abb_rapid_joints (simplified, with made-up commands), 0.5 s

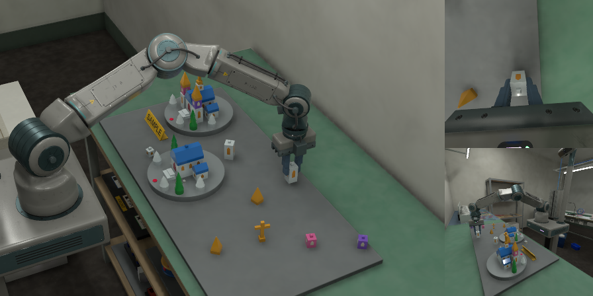R joints -14 67 -50 67 51 67 56, 709 -99 881, 0 0 -100, 100 -4 0, 25. Torso joints 542. Base. Camera -89 -1307 2052, 35 71 -61, 90 -44 0
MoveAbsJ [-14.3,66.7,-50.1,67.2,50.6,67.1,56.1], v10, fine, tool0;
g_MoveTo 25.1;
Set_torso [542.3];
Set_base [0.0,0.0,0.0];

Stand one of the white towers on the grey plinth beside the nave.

MoveAbsJ [-23.4,55.4,-54.3,81.3,47.2,67.0,54.3], v200, fine, tool0;
g_MoveTo 0.0;
